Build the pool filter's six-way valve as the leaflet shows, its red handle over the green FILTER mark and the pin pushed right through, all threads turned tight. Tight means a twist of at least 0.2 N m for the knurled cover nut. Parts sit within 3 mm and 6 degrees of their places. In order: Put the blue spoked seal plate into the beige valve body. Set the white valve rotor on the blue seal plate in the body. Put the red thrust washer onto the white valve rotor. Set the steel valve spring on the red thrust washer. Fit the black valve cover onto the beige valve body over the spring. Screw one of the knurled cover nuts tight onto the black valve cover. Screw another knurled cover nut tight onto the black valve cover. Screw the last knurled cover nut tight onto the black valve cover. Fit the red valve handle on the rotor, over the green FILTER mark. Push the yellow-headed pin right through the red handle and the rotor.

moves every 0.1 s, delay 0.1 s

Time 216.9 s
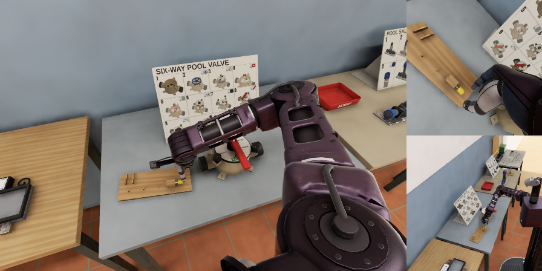C548 R483642334507596472478529593015t513520604i513558605m505537563r492534556l482533550e548569332

R497500500500502500500
hold
hold
hold
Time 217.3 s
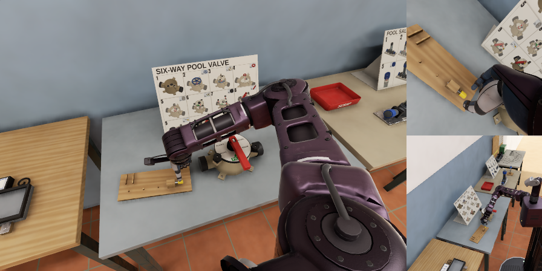C548 R481642335505595469486531594015t513520604i513558605m505537563r492534556l482533550e545568333

hold
R501499499
hold
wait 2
R500508498500501500500
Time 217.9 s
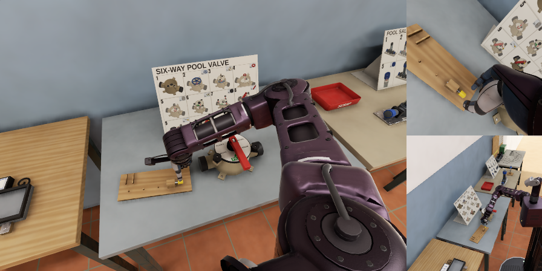C548 R481642335505595469486531594015t513520604i513558605m505537563r492534556l482533550e546568333

R500516498
R500518499500501500500
R500517499t500504500i500497500
R500515499
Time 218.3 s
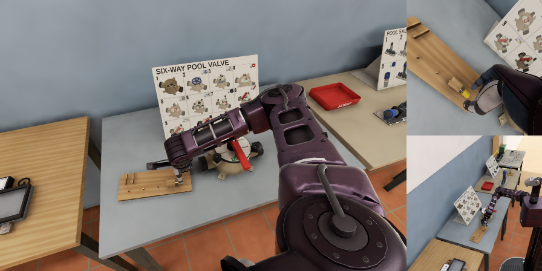C548 R481648334505595469487531594015t513520604i513558605m505537563r492534556l482533550e545571332

R500513498
R500508498t500504500i500497500
R500502499i500497500
Rt500503500i500497500
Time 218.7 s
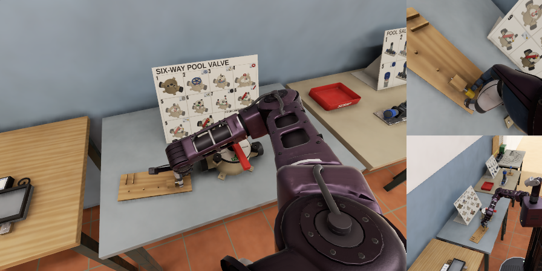C548 R481653334505595469487531594008t513525604i513555605m505536563r492534556l482533550e543574332

Rt500503500i500497500
Rt500503500i500497500
Rt500503500i500496500
Rt499500500i500499500
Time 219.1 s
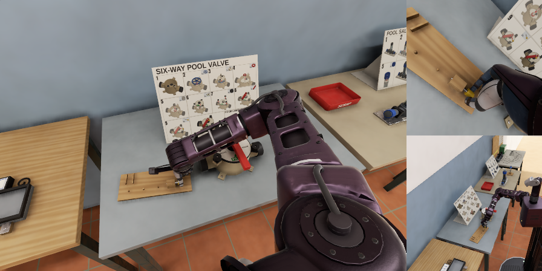C548 R482653334505595469487531594004t513527604i513552605m505536563r492534556l482533550e544574332

Rt500505499i500495499m500500499r500500499l500500499
R500500499t501510496i502490496m500500497r500500497l500500498
R505500500t501514495i502486495
R511499501i502487495m500500497l501500498
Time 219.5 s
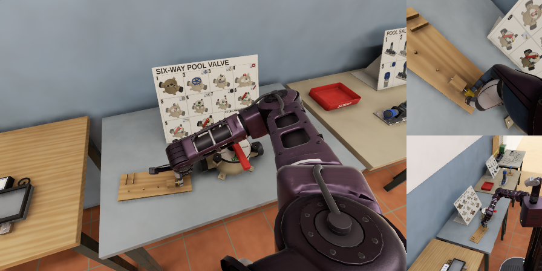C548 R482653334505595469487531594002t513529604i513551605m505537561r492534554l482533549e544574332

R514499501t501514495i502487495m500500497r500500498l501500498
R515500501r500500498
R516499501m500500497r500500498l500500498
R517495501r500500498l500500498e515490498
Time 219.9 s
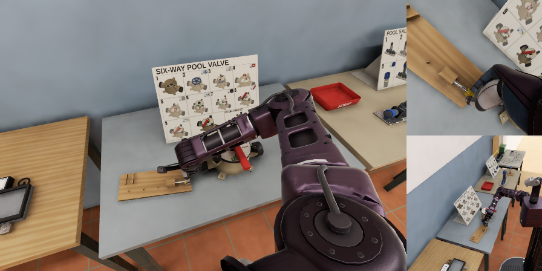C548 R488653335505595469487531594002t513529604i513550605m505537558r492534551l483533547e549573331

R512484501e514486499
R507471502m500500498r500500498l500501498
R513463507500499500500
R522460513500498500500
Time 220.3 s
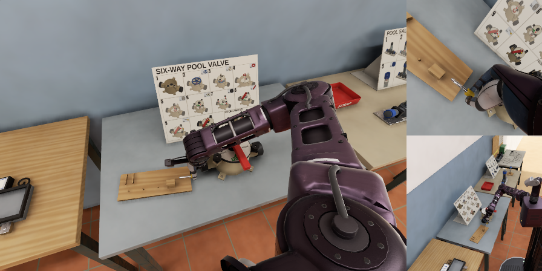C548 R494644336505595469487531594002t513529604i513550605m505537556r492534549l482533545e556568330

R528460516499497499500m500500498r500501499l500501499
R530462517499497499500
R534469520499497500500
R539476523499496500500
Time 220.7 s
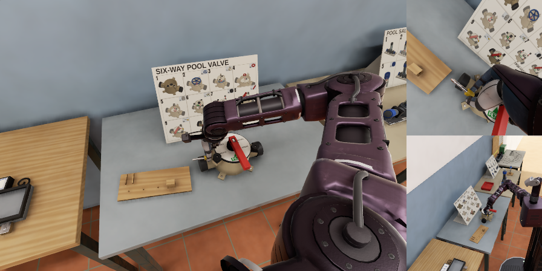C548 R506628344506595469483532593002t513529604i513550605m505537553r492535548l482534543e570559324

R543481525499496499500m500501499r500501499l500501499
R544485526499496499500
R544495527499496499500
R543505526499496499500
